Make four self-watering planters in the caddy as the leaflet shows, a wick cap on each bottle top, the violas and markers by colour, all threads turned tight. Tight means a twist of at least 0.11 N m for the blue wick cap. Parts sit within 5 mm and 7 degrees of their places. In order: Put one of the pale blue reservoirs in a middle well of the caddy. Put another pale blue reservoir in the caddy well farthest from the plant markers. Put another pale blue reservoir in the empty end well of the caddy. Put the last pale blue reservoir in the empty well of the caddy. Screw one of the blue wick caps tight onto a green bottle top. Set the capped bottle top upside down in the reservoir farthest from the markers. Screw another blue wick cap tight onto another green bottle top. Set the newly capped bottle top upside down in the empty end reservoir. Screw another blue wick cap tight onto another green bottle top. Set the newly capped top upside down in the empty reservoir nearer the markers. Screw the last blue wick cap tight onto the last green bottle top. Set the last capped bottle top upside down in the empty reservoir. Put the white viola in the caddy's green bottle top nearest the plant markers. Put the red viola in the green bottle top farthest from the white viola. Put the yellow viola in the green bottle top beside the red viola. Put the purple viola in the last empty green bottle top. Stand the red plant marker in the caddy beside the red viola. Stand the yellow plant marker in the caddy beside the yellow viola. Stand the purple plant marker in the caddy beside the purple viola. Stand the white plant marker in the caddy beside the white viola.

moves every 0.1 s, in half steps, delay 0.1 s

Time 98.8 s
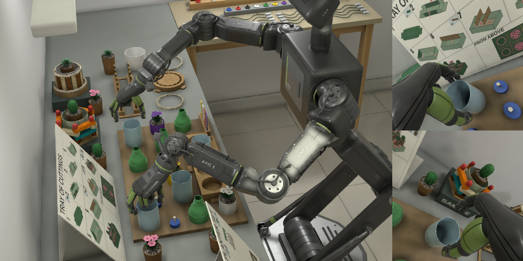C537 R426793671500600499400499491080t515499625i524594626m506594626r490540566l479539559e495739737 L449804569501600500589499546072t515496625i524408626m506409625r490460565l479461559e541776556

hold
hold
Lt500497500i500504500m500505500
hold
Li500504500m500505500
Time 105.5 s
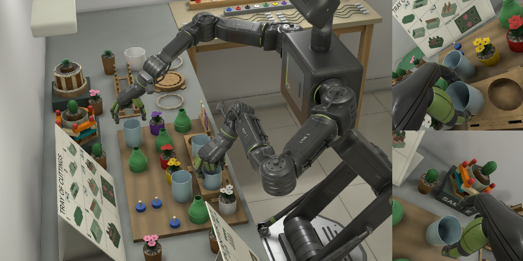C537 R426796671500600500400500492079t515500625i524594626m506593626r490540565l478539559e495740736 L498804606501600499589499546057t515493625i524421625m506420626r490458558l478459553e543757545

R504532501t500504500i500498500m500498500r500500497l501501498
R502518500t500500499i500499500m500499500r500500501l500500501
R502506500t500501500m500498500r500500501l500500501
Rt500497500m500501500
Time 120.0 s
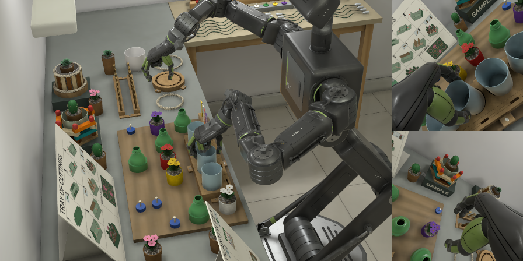C537 R451764689501600500400501504056t515512624i524582625m506583625r490540566l478539560e508727758 L495798626500600500600500509063t515492624i524415626m506414625r490458558l478459552e535752552

R432556499i500499500m500499500r500500501e481520477 L501410453500488500500t500504500r500501506
R442574500t500507499i500497499m500497499r500500498l500501498e481532479 L501410449500488500500l500500502
R449588499t500502500i500498500m500498500r500500499l500501500e481540479 L500412444500486500500r500499503
R453592499t500505500i500496500m500496500r500500498l500500498e484540480 L499418438500484500500r500500502l500500502
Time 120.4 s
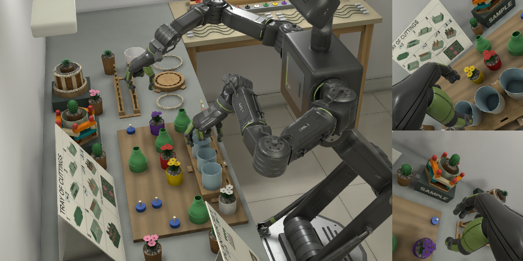C537 R435776690501600501400501505047t515517624i524578625m506578625r490540566l479539559e503732752 L494779616500600500599500517076t515499624i524408626m507408625r490460563l478460555e539742547

R455592499t500497500i500501500m500501500r500500501l500499501 L499432432500484500500r500500502
R461584499i500501500m500501500 L499452421500482500500l501500502
R469574499t500497500 L499470413500478500500
R480556499 L498486411500478500500
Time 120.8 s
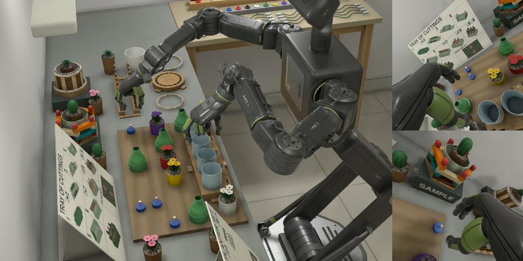C537 R425796690501600501400501505044t515518624i524577625m506577625r490540566l479539559e500740747 L493764601500600500596500529076t515499624i524408626m507408625r490460566l478460557e548736540

R490536500 L498496417500480500500l500500501e546500474
R498516500 L499500438498486500500l500501501
L500498459498490500500
L501498482
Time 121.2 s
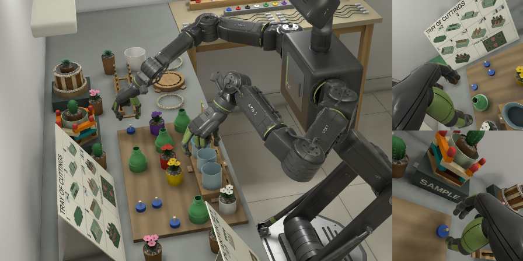C537 R422805689501600500400501505046t515516624i524577625m506577625r490540566l479539559e498744744 L492763584500600500590500543076t515499624i524408626m507408625r490460566l478460559e557736534

R501498502
hold
hold
hold
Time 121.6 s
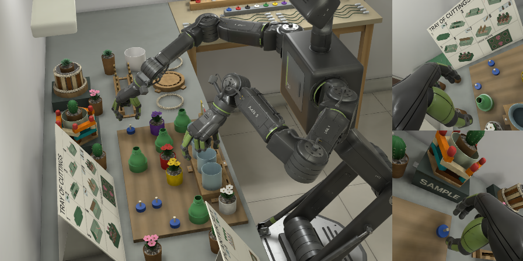C537 R421805689501600500400501505046t515516624i524577625m506577625r490540566l479539559e498744744 L491763582500600500589500545076t515499624i524408626m507408625r490460566l478461559e558736533

hold
hold
R501496502 L503498503
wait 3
R504518501500500502500t500504500i500499500m500499500
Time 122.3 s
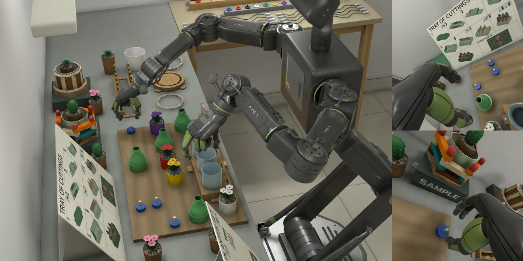C537 R421805690501600500400501505046t515516624i524577625m506577625r490540566l479539559e498744745 L492763582500600500589500545076t515499624i524408626m507408625r490460566l478461559e558736534

R506538501t501511499i499495500m500495499r500500498l500501498
R506554501t500505500i500498500m500498500r500500499l500501500
R502556500t500498500r500500501
R502544500r500500501
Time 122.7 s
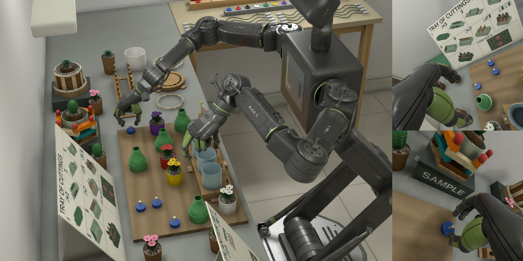C537 R422814690500600500400500505036t516524624i523574625m506574625r490540565l478539559e498748744 L492763582500600500589500545076t515499624i524408626m507408625r490460566l478461559e558736534

R502524500
R502510500
hold
hold
